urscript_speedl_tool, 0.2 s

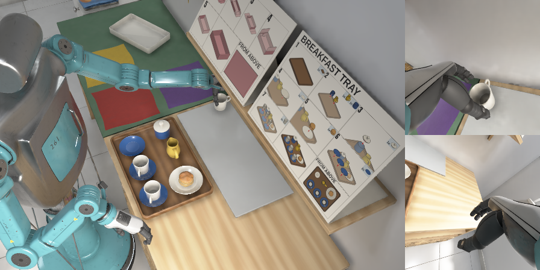R -226 1219 599, 0 100 0, 97 0 -24, 66, tips 15 6 124, 22 87 126, 4 87 126. L 59 1304 1300, 21 98 -2, -26 4 -96, 84, tips 16 2 125, 21 -97 126, 4 -96 126. Base. Camera 1392, -1 77 64, 100 1 0

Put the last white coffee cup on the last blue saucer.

speedl(in_tool([0.000, 0.000, 0.000, 0.00, 0.00, 0.00]), a=5) # right
rq_move(79) # right
set_thumb([0.000, 0.000, 0.000]) # right
set_index([0.000, 0.000, 0.000]) # right
set_middle([0.000, 0.000, 0.000]) # right
speedl(in_tool([0.001, -0.004, 0.048, 0.00, 0.00, 0.00]), a=5) # left
rq_move(33) # left
set_thumb([0.000, 0.000, 0.000]) # left
set_index([0.000, 0.000, 0.000]) # left
set_middle([0.000, 0.000, 0.000]) # left
set_base([0.000, 0.000, 0.00])
